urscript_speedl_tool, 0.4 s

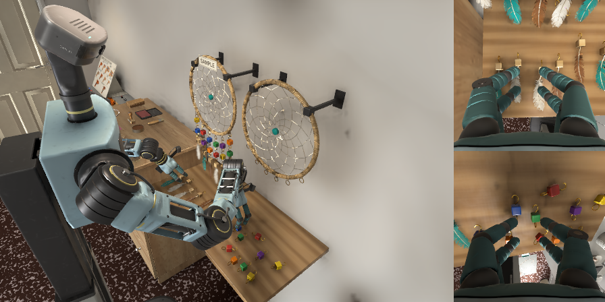R 35 796 750, 7 98 -19, 56 -20 -80, 34, tips 19 -25 131, 19 25 131, -19 25 131, -19 -25 131. L -218 776 1010, 43 84 32, 57 2 -82, 29, tips 19 23 131, 19 -22 131, -19 -22 131, -19 22 131. Base. Camera 874, 0 54 84, 100 1 0

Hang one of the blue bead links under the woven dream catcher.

speedl(in_tool([0.002, -0.001, 0.005, 0.00, -0.02, 0.00]), a=5) # right
rq_move(177) # right
set_thumb([0.000, 0.000, 0.000]) # right
set_index([0.000, 0.000, 0.000]) # right
set_middle([0.000, 0.000, 0.000]) # right
set_ring([0.000, 0.000, 0.000]) # right
speedl(in_tool([0.000, 0.002, -0.001, 0.00, 0.00, 0.00]), a=5) # left
rq_move(188) # left
set_thumb([0.000, 0.000, 0.000]) # left
set_index([0.000, 0.000, 0.000]) # left
set_middle([0.000, 0.000, 0.000]) # left
set_ring([0.000, 0.000, 0.000]) # left
set_base([0.000, 0.000, 0.000])
